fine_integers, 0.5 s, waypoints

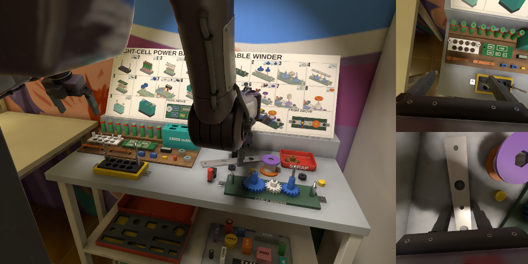R 495 -296 12, 0 0 -100, -93 -37 0, 46. L 409 218 184, 34 0 -94, 0 -100 0, 110. Base. Camera -238 -291 457, 89 16 -43, 19 -98 1
49499,-29585,1239,-26031,17588,12,4564,40860,21802,18396,30912,3,5457,11000,0,0,0

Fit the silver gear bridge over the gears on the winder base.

49480,-29591,1354,-26035,17594,41,0,40850,21801,18400,30914,2,5457,11000,1,-2,0
